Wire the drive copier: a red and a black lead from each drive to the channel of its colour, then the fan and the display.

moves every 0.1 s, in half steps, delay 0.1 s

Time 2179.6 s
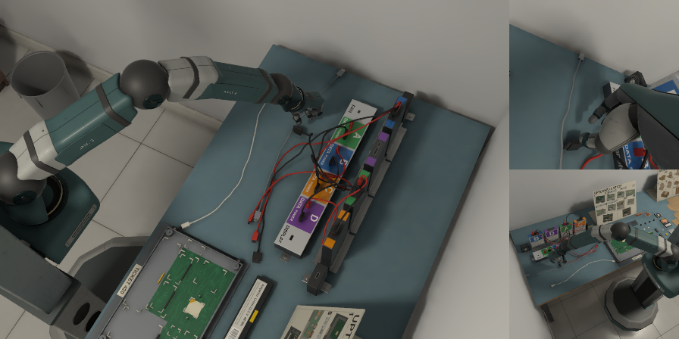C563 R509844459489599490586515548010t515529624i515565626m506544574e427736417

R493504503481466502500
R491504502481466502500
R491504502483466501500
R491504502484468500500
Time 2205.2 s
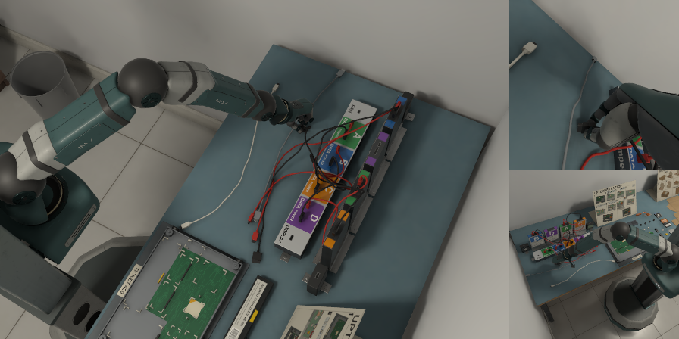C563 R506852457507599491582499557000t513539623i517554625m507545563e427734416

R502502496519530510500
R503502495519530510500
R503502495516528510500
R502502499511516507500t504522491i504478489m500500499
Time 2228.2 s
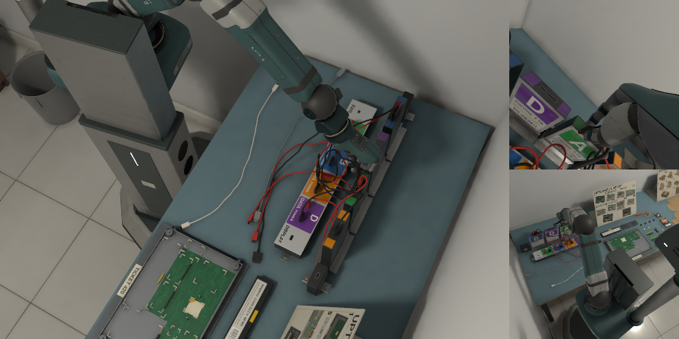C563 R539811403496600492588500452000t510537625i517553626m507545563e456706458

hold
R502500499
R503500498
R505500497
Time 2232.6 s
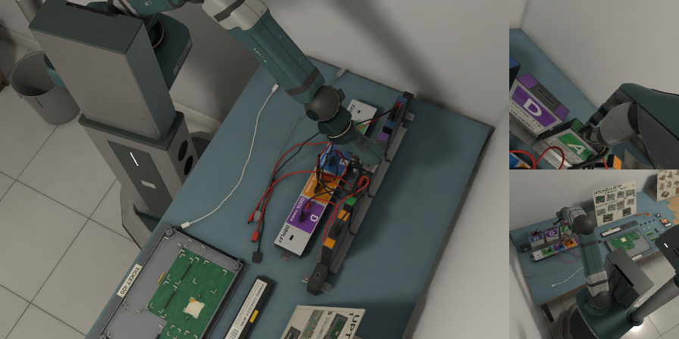C563 R540811402496600493588500452000t512537625i517552626m507545563e457707458

hold
hold
hold
hold
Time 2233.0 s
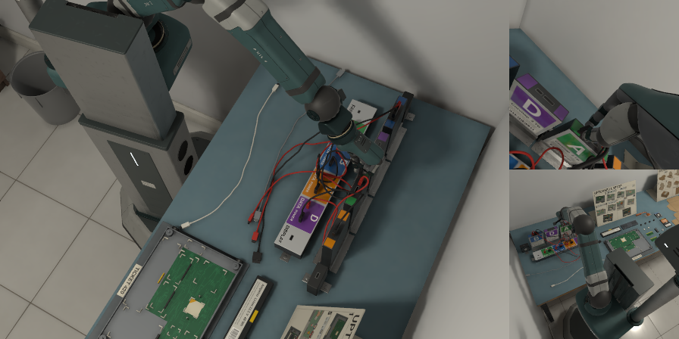C563 R541811402496600493588500452000t512536625i517552626m507545563e457708458

hold
hold
hold
hold
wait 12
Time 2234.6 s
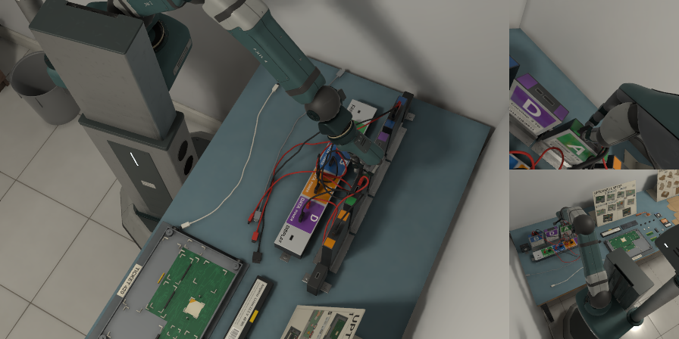C563 R541811402496600493588500452000t512536625i517552626m507545563e457708458

hold
Rt506530487i505474487
R504500500t505526490i504478490
Rt504523492i503481492
Rt504521493i503483493
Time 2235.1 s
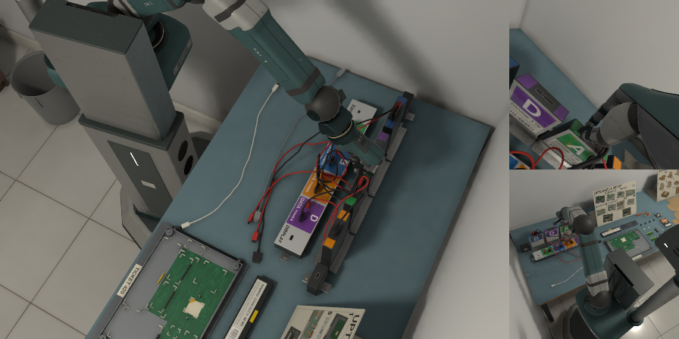C563 R541811402496600493588500452000t513536625i516552626m507545563e457708458

Rt504519494i503484494
R503500501t503518494i501485494
R503500501i499486495
Rt502517495
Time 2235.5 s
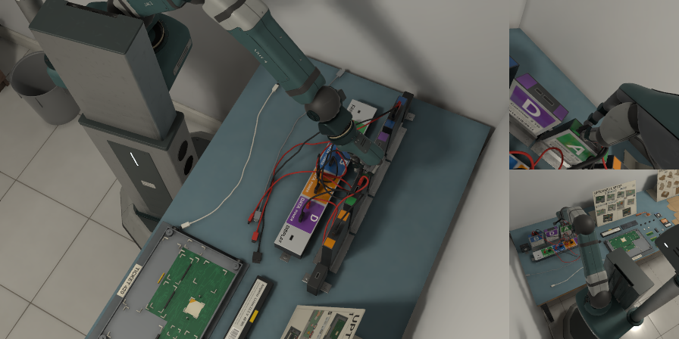C563 R541811402496600493588500452000t514536626i517553626m507545563e457708458

Rt502514496i502488496
Rt502515496
Rt502514496i502489496
Rt502511497i501492498
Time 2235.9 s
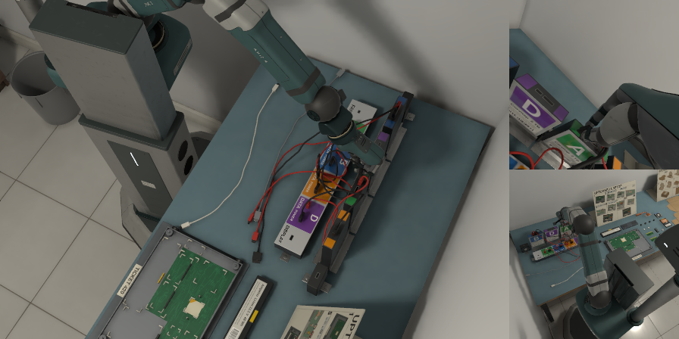C563 R541811402496600493588500452000t513535626i516553626m507545563e457708458

Rt502513496i501491497m500499502
R499500503t503515496i502489497
R496500505m500500501
R500500507m500500499
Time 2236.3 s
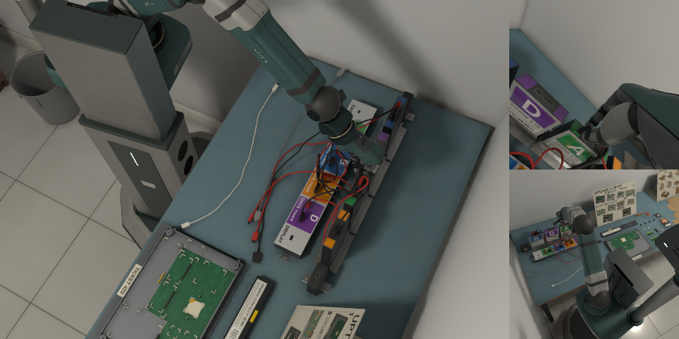C563 R541811403496600492588500452000t513535626i517553626m507544564e456707458

R503500510502500499500t503515496
R508500509m500500499
R508500507
R508500502
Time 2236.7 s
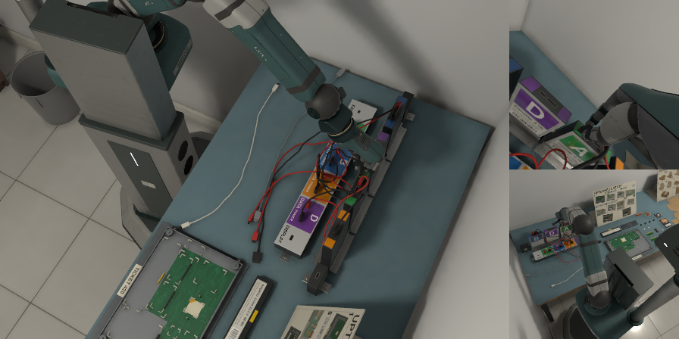C563 R542811404497600493588500452000t513537626i517554626m507545563e457707459

R509500499
R508502498
hold
R502500499
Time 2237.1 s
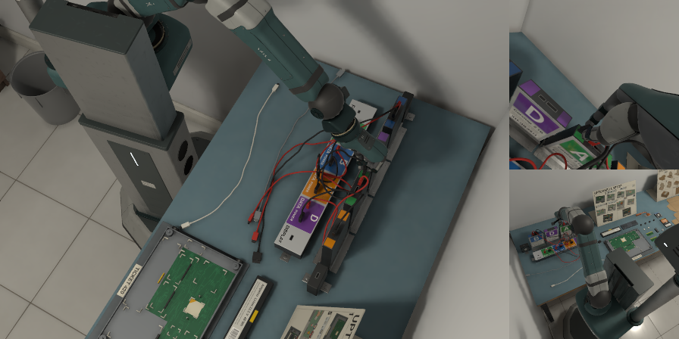C563 R543811404497600493588500453000t513537626i517554626m507545563e458708458

hold
hold
R499502498
R498502497t502512496i501488496
R497502495
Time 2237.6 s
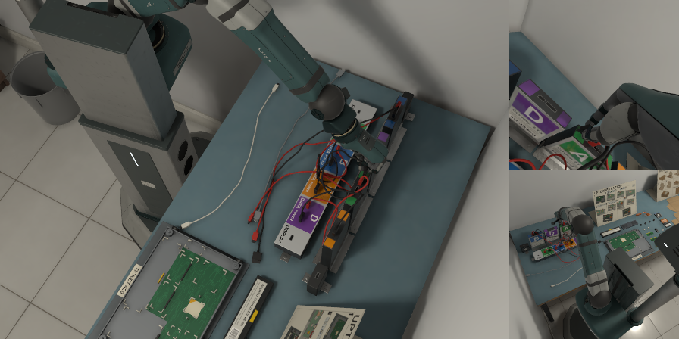C563 R543812404497600493588500452000t513537626i517554626m507545563e458708458

R495502496i501489497
R495502496t503511497m500500501
R496500493
R498500492m500500502
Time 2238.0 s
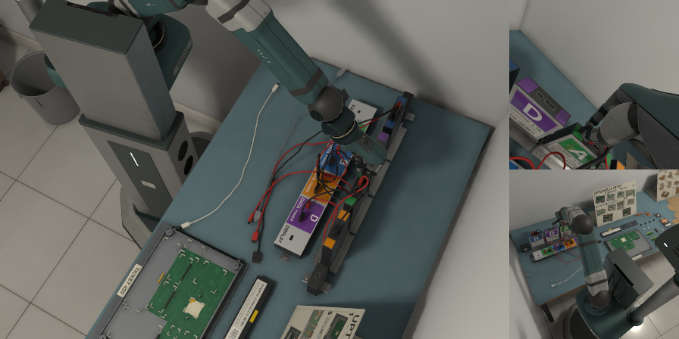C563 R542812403496600493588500452000t513536626i516553626m507545564e458709458

R499500494500500500500
R497500495t503513497i502490497
R496500493t503515496i502489496m500500499
Rt503516495i502488496
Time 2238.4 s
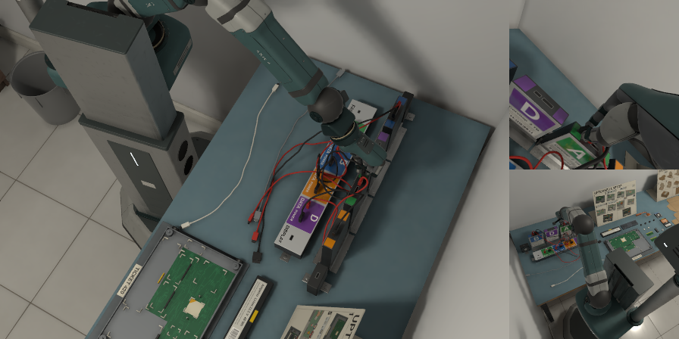C563 R542812402496600493588500452000t514536626i517553626m507545565e458709457

R498502497500500500500t502517495i502486495m500500498
R498502497t501517494i502484494
Rt501517494
hold
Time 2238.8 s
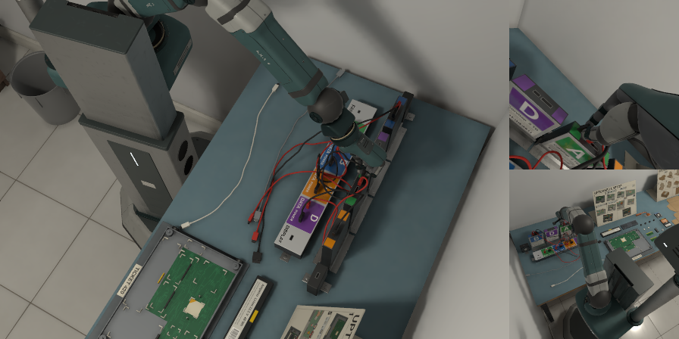C563 R542812402496600493588500452000t515537626i516554626m507545563e458709457

Rt501516495i502485495
R497500495t501515495
R496500493i502486495
Rt501514496
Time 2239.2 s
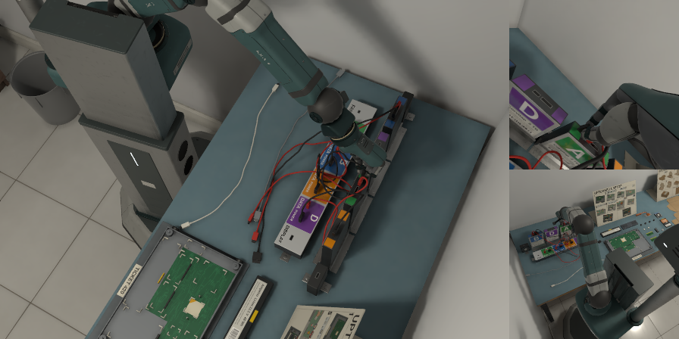C563 R542812401496600492588500452000t515536626i516554626m507545563e458709457

R493502492498500501500i502487496
hold
hold
hold
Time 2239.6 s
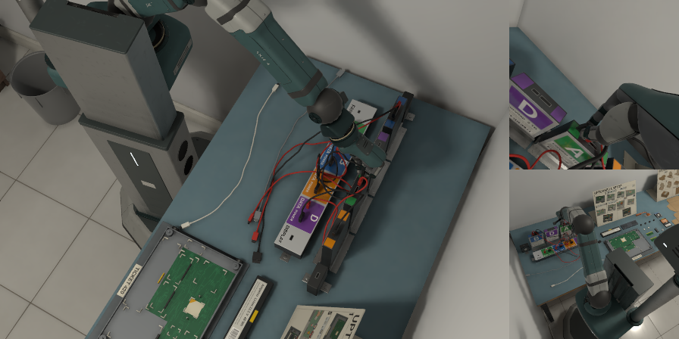C563 R542812401496600492588500452000t517536626i516554626m507545563e457709457

R501498506503500501500t499517495i502485495
R508496521t499518494i503484494
R516494535503500498500
R521492544505500497500t501515495i502488496
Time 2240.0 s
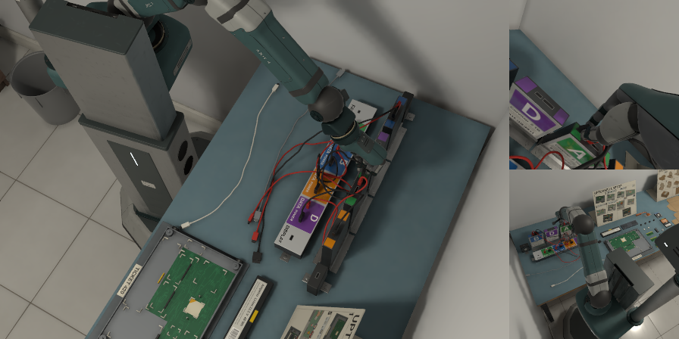C563 R543811404496600494588500452000t515536626i517554626m507545563e458708458

R523496544505500497500t501511497i501491497
R518504536m500500501
R512506521502500499500m500500502
R505502509502500499500
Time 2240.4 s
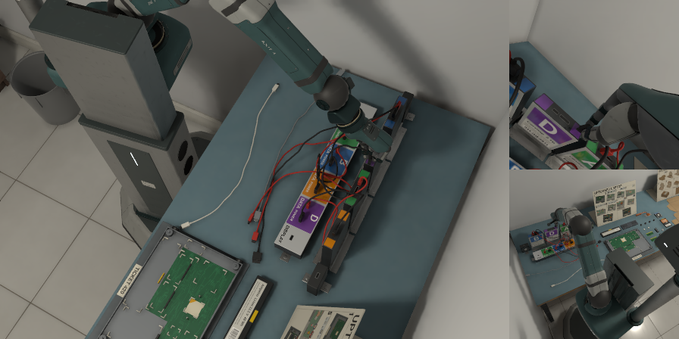C563 R547811412498600497588500453000t515537626i516555626m507545564e459708461

hold
hold
R500502500
R501504502
R502506503t501510497m500499501
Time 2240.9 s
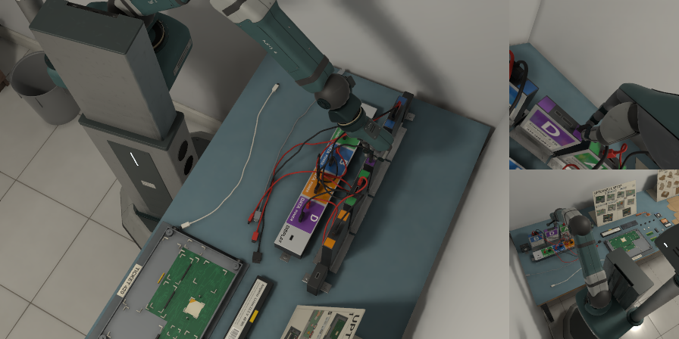C563 R547812412498600497588500452000t515537626i516555626m507545565e459708461

R502506503m500499502
R502504503
R502504503
R501506506t501511497i501489497
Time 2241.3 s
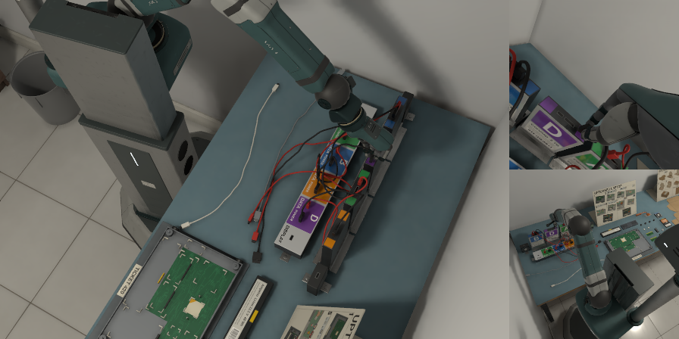C563 R548812413499600497588500453000t514537626i516555626m507544566e460708461

R501506506t501512496i501488496m500501500
Rt501513496i502487496m500501499
R501504502t502514496i502487496m500501498
Rt502515495i502486495m500501498
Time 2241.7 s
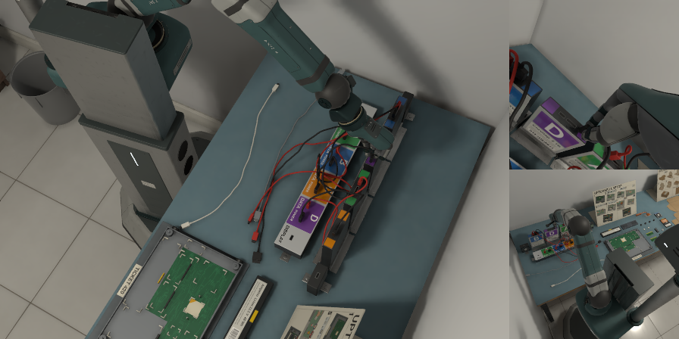C563 R548813413499600497588500453000t513536626i516553626m507544565e460708462

hold
Rt503516495m500500499
Rm500500499
hold
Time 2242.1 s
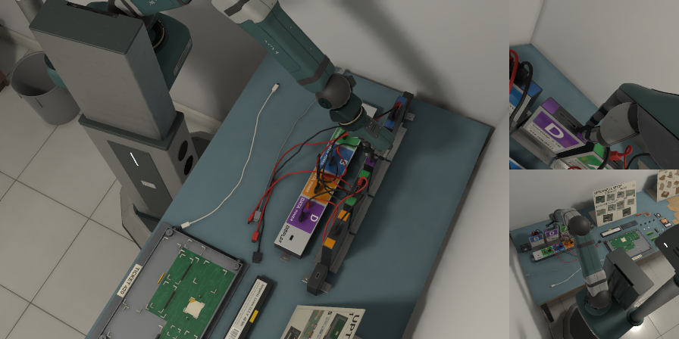C563 R548813413499600497588500453000t513536625i516554626m507545563e460708461

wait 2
R501500502
R501498502t503519494i503482493
R500494504502502499500
R502494508t503514496i502487496
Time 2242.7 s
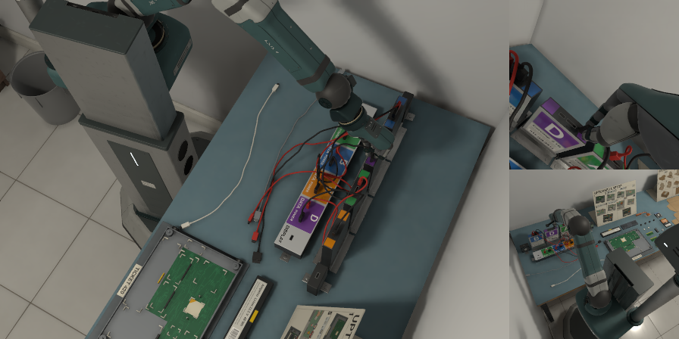C563 R548812414499600498588500452000t513537625i516554626m507545563e460708462

R504494511502500499500t503513496i502489496
R507496517
R509498520502500499500
R510500517502500499500
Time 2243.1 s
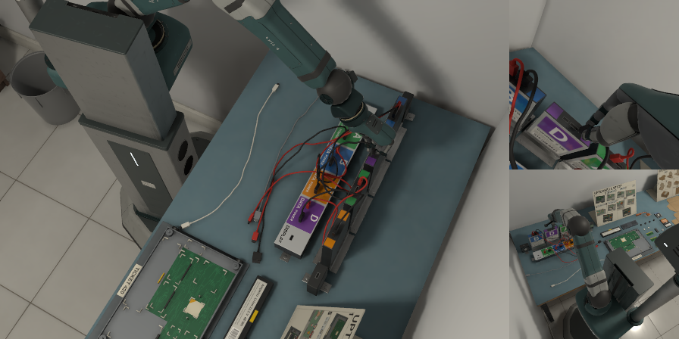C563 R550811417499600499588500452000t513537625i516555626m507545563e460708463

R508502514502500499500
R505502509
hold
R501500502
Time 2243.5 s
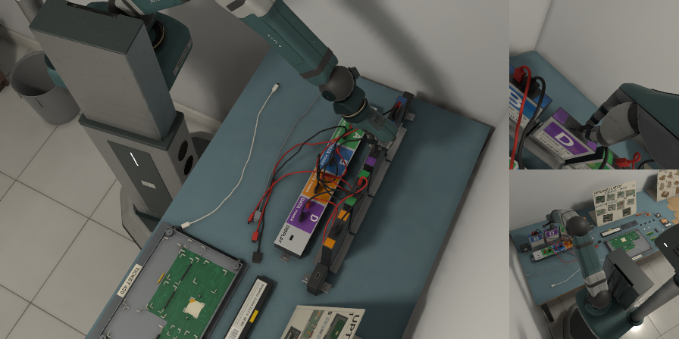C563 R551812419500600500588500452000t513537625i516555626m507545563e461708464

hold
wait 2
R497500499
R496502498
hold
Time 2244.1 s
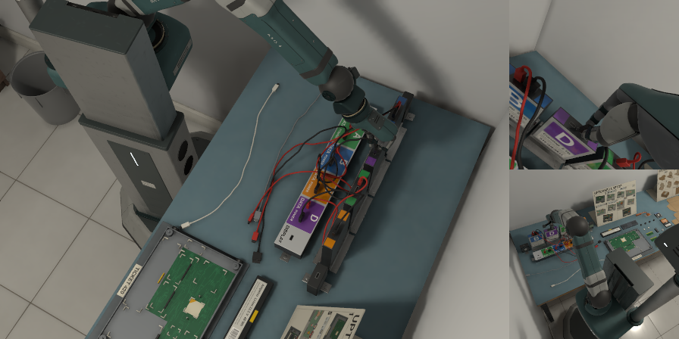C563 R551812419500600500588500452000t513537625i516555626m507545563e461708464

R499504498
R500506500
hold
R498504501
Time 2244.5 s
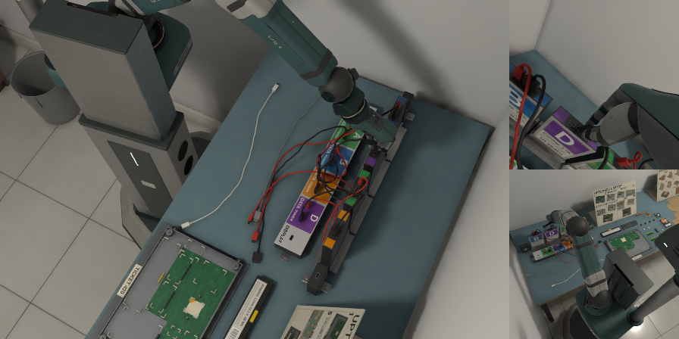C563 R551813419500600500588500452000t513537625i516555626m507545563e461708463

Rt503514496i502486495
Rt503515496i503484495
Rt503517495i503483494
Rt503519494i503480493
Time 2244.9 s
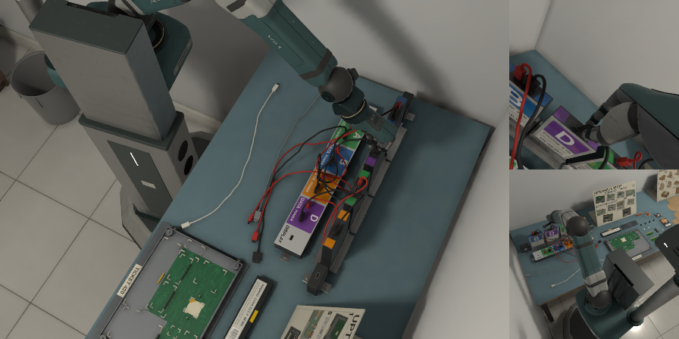C563 R550813419500600500588500452000t514538625i518555627m507545563e461708463

R502504499t503521492i502479491
hold
R502504499i501480492
R503506501
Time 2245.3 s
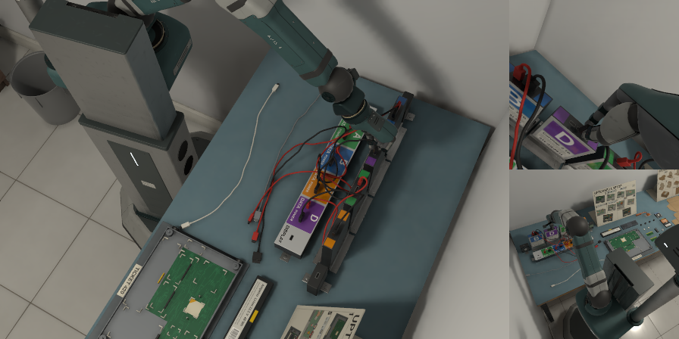C563 R551813419500600500588500452000t513537625i517554626m507545563e461708463

hold
R502506499
hold
hold
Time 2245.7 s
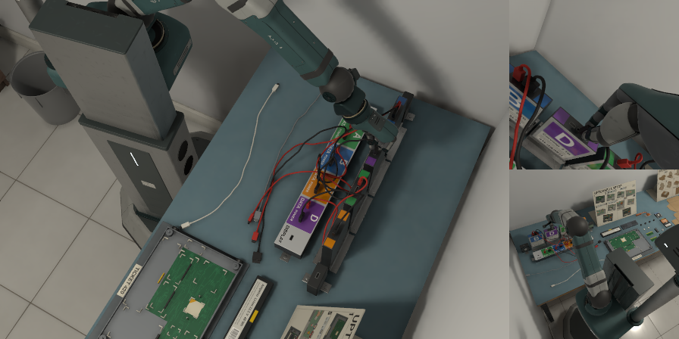C563 R551813419500600500588500452000t512536625i516552626m507545563e461709463

R500504500
R498500501
R498496501
R500494500
Rt504517495i503486495
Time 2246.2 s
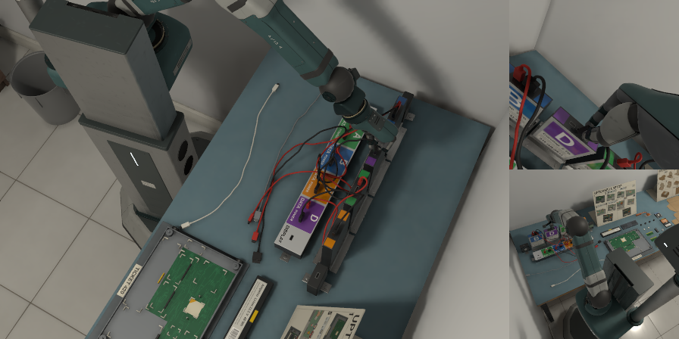C563 R551812419500600500588500452000t512536625i516553626m507545563e461708464

Rt504513497i502490497
hold
Rt503514496
hold
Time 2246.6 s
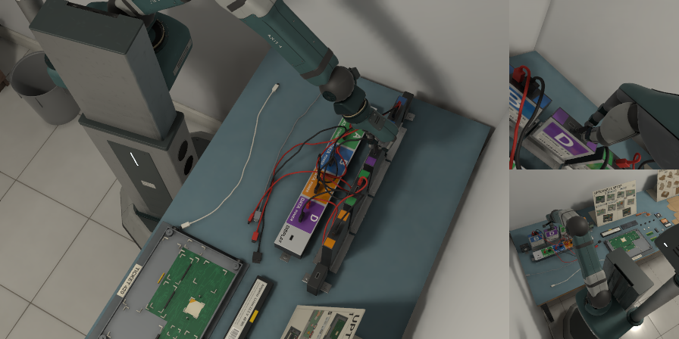C563 R551812419500600500588500452000t513535626i517552626m507545563e461708464

R500500500502502499500
R500500500507512496500
R501498497513522490500
R500498496515528487500
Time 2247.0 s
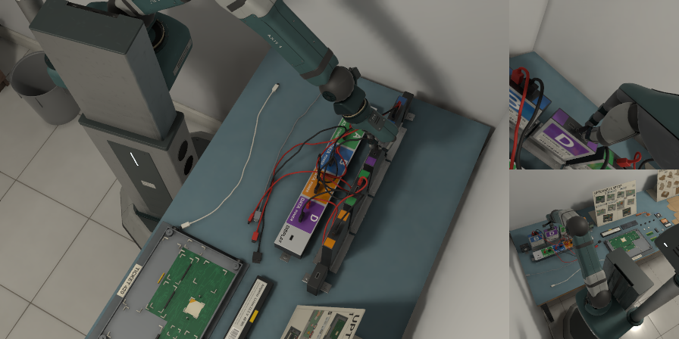C563 R551812419502600503585500447000t512536626i517553626m507545563e461708463

R500498496515528487500
R500498496509518492500
R499500498
hold
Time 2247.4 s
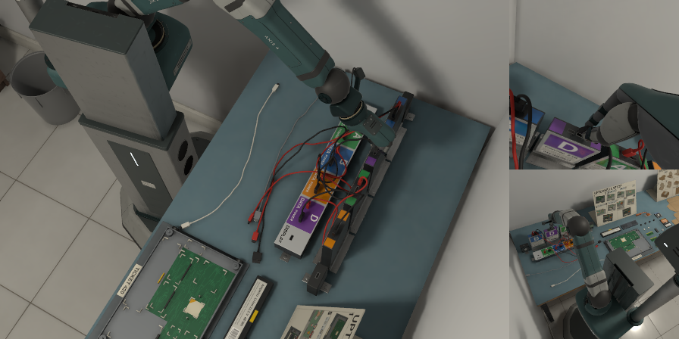C563 R552811418511599511576499435000t512536626i517553626m507545563e460707463

hold
R500502500500500500500
R500504500
R500504500
R500504500
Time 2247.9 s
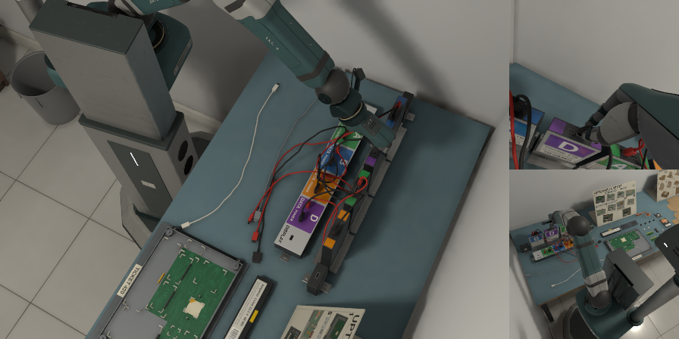C563 R552812418511599511576499435000t512536626i517553626m507545563e460708463

R500504500
R500506500i501489496m500500501
Rt503516495i501487495
Rt504518495i502486495m499500500
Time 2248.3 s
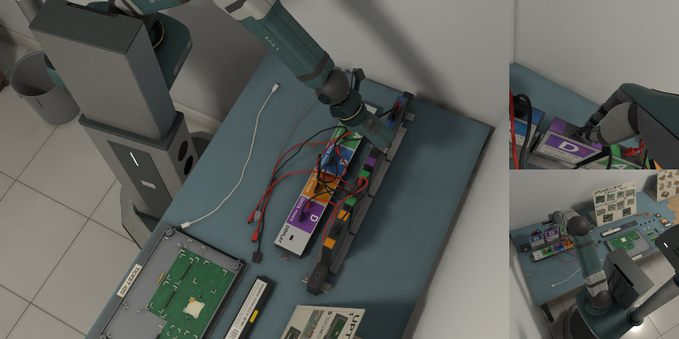C563 R552812419511599511576499435000t512536626i517553626m507545563e460708463

Rt504519494i503484494m500500499
Rt504520493i503482493
Rt504522492i502480492
hold
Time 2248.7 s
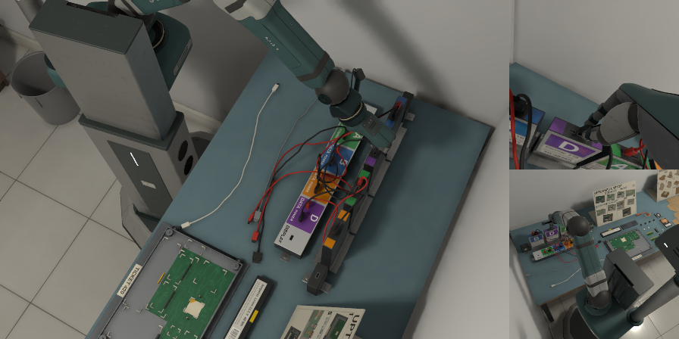C563 R552812418511599511576499435000t513538625i521553626m507545563e460708463

hold
hold
hold
hold
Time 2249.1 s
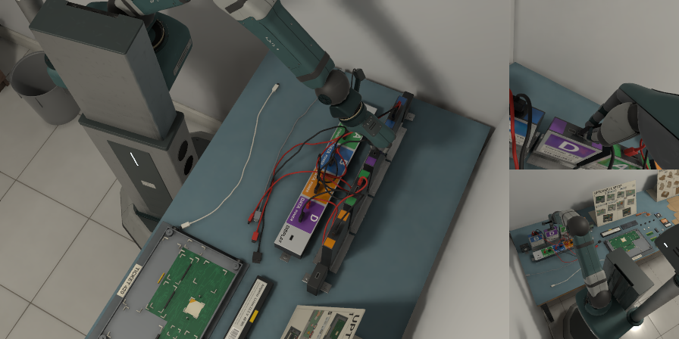C563 R552812418511599511576499435000t509537625i517552626m507545562e460708463

hold
hold
hold
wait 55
R500500500
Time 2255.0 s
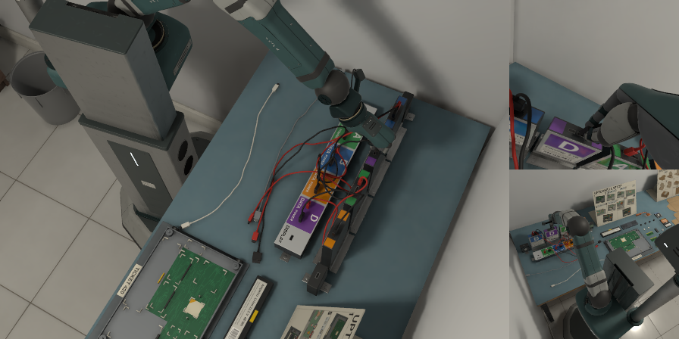C563 R552812418511599511576499435000t509537625i517552626m507545562e460708463

R498496501t507519494i503483493
R498494501t507517495i503485495
R498492501t507512497i502490497
Rt506513497i501491497m500500501
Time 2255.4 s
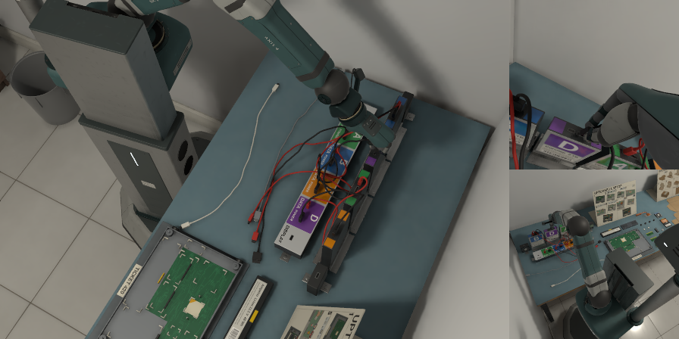C563 R551812418511599511576499435000t510536625i519551626m507545562e460707463

Rm500499502
Rt505513497
Ri501491497m500499502
R498500501502502499500
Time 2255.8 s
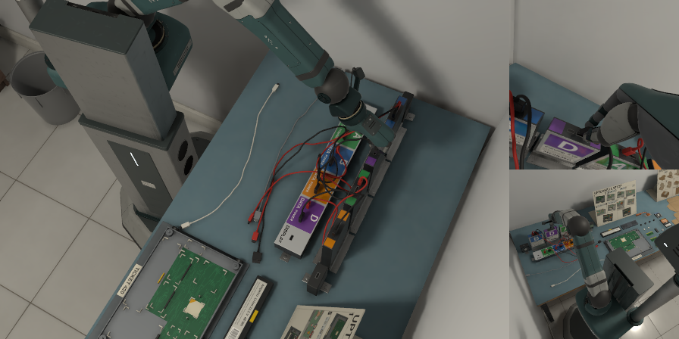C563 R551811419511599511576499435000t510535626i517552626m507544564e460707463

R497500499509510499500
R496500498516520500500
R496500498521526500500
R495500499521528500500
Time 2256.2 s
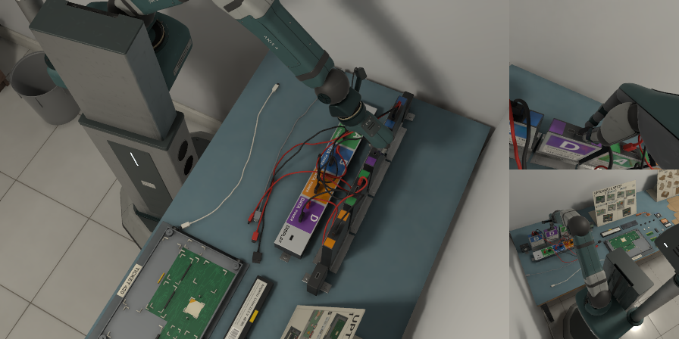C563 R551811419513598518569504428000t510535626i517552626m507544565e460707463

R495500499520528498500
R496500498518526499500
R497502499512516500500
R500504500
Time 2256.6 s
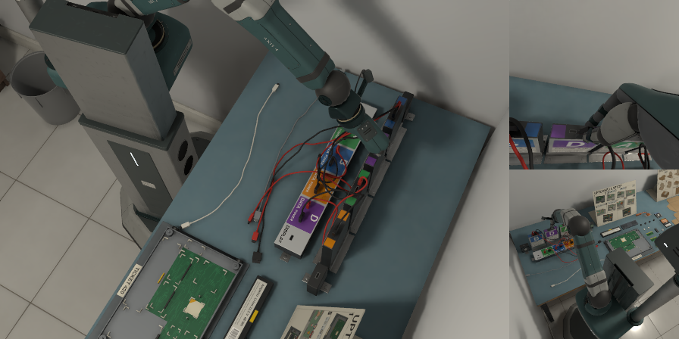C563 R550811419518594528554515417000t510535626i517552626m507544565e460708462

R500504500
R502504499
hold
R503502498
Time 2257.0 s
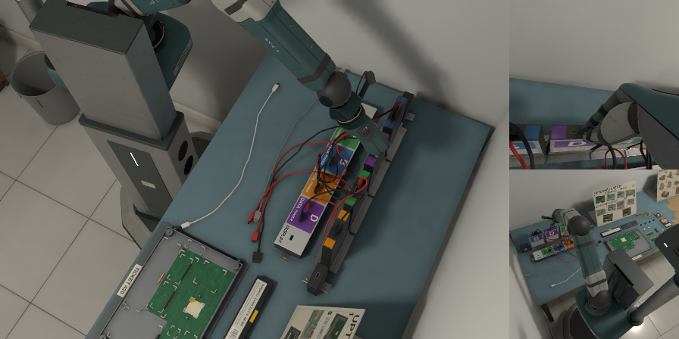C563 R550812419518594529553515417000t510535626i517552626m507544565e460708462

R505502497
hold
R503502498m500500501
R503502498t505515496i501490496
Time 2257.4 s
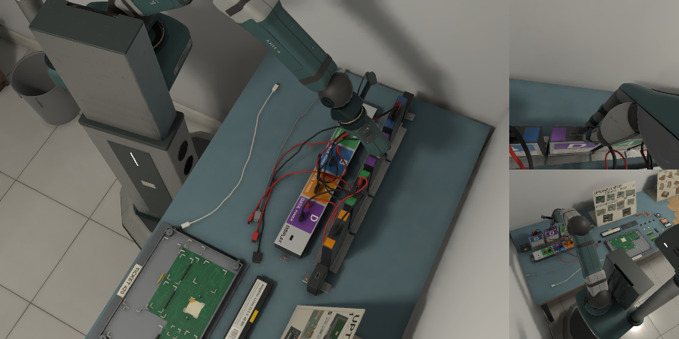C563 R551812418518594529553515417000t511535626i517552626m507544565e461709462

Rt505513497i501491497m500501500
hold
hold
R497500495m500500501
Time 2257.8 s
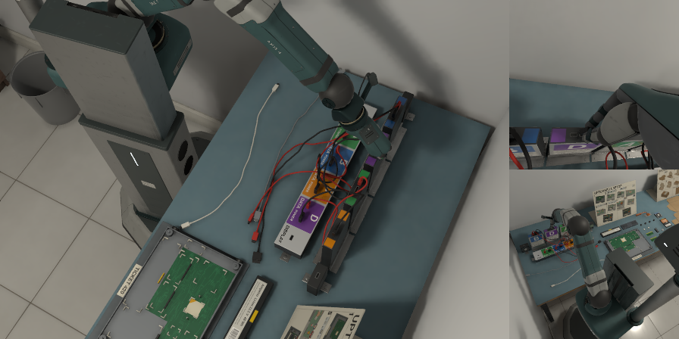C563 R551812418518594529553515417000t511535626i517551626m507545565e461709461

R495500491498500501500
R496500493497494502500
R498500497492488502500
R501500502485480502500
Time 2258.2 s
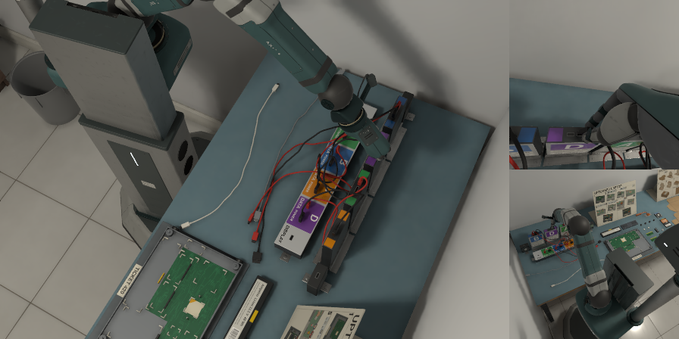C563 R551813417516595528555514418000t511534626i517551626m507545566e461709461

R502500503482474501500
R503500505481472504500
R506500506482474506500
R505500504489484502500
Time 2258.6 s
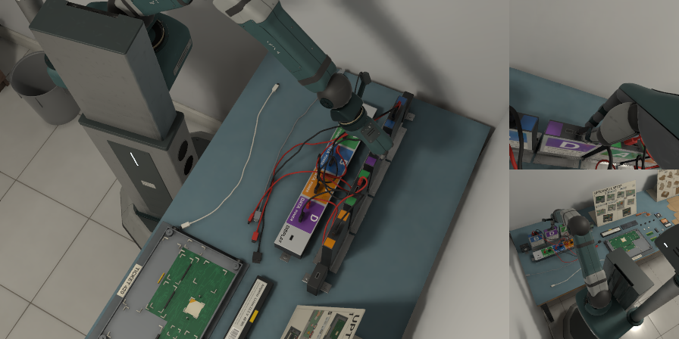C563 R551813417510598518570506429000t512534626i517551626m507545566e461709462

R501500502496494500500
Rt503515496
hold
Ri501491497
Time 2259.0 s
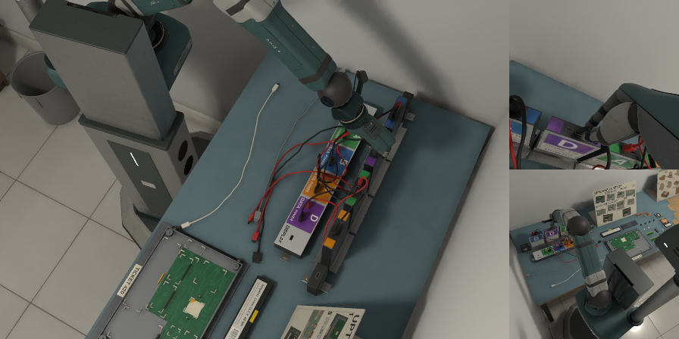C563 R551813417508599515573504432000t512534626i517551626m507545566e461709462

Rt504516496i502490497m500500499
R501500497498498501500
R502502499493490504500m500500498
R503502501490482506500i501489496
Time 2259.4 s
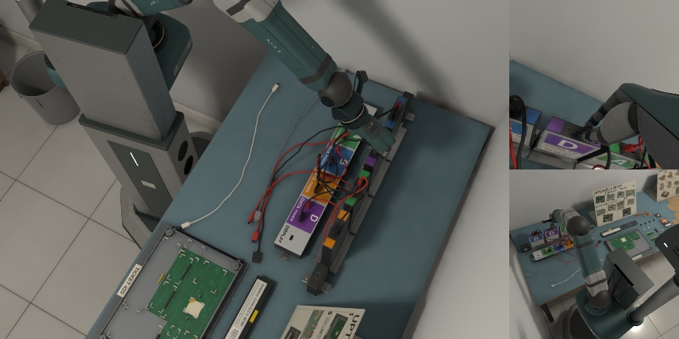C563 R551813417508599514574504433000t513536626i518553626m507545565e461709462

R505502504486476508500t503517495i501487495
R506504506486476508500t503518494i502485494m500500499
R506504506489478509500t503520494i502483494
R505504504491480508500t503521493i503481493
